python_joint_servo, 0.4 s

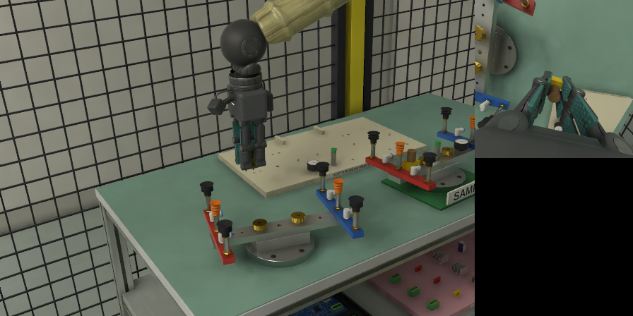R joints 109 7 54 72 -60 -67 0, 867 85 115, 1 0 -100, 80 -60 1, 19. Torso joints 643. Base. Camera 298 936 570, 53 -75 -41, -83 -55 -7
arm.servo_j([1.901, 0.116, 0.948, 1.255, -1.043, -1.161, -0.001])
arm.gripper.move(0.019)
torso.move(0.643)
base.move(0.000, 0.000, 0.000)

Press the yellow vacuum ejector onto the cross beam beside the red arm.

arm.servo_j([1.921, 0.009, 0.962, 1.269, -1.009, -1.142, 0.153])
arm.gripper.move(0.000)
